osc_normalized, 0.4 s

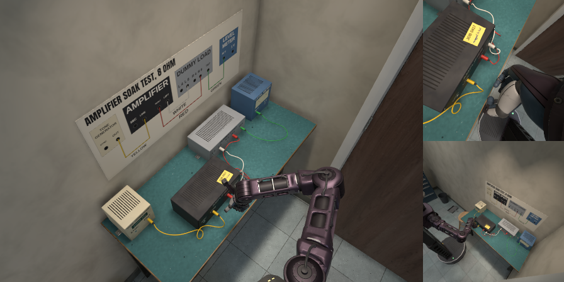R 405 -321 162, 27 53 -81, -4 -83 -56, 14, tips 14 21 90, 14 58 92, 5 36 62, -8 34 55, -18 33 48. Base. Camera 119 108 1234, 41 -47 -78, -77 -64 -2

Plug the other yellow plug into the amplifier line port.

[-0.044, -0.003, 0.071, 0.000, 0.000, 0.000, 0.66, 0.000, 0.000, 0.000, 0.000, 0.000, 0.000, 0.000, 0.000, 0.000, 0.000, 0.000, 0.000, 0.006, -0.001, 0.007, 0.000, 0.000, 0.000]
